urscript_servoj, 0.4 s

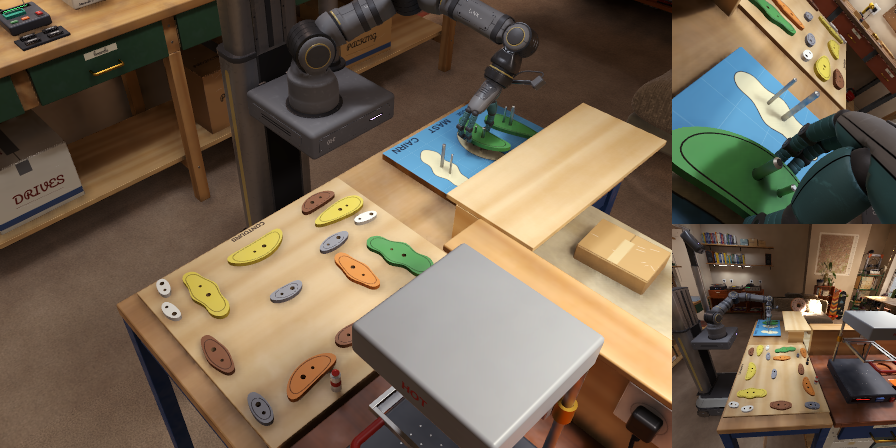R joints -68 62 -73 74 22 89 101, 489 128 59, 2 0 -100, -14 -99 0, 46, tips 13 9 105, 18 68 106, 3 68 105. Torso joints 481. Base. Camera 1191 -889 916, -56 47 -69, 66 75 -2
servoj([-1.1892, 1.0884, -1.2817, 1.2960, 0.3838, 1.5458, 1.7594])
rq_move(109)
set_thumb([0.013, 0.009, 0.105])
set_index([0.018, 0.068, 0.106])
set_middle([0.003, 0.068, 0.105])
set_torso([0.481])
set_base([0.000, 0.000, 0.0000])

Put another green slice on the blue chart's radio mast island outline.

servoj([-1.1909, 1.1211, -1.2502, 1.3272, 0.4054, 1.4933, 1.7805])
rq_move(155)
set_thumb([0.014, 0.031, 0.102])
set_index([0.017, 0.057, 0.104])
set_middle([0.004, 0.060, 0.103])
set_base([0.000, 0.000, -0.0001])
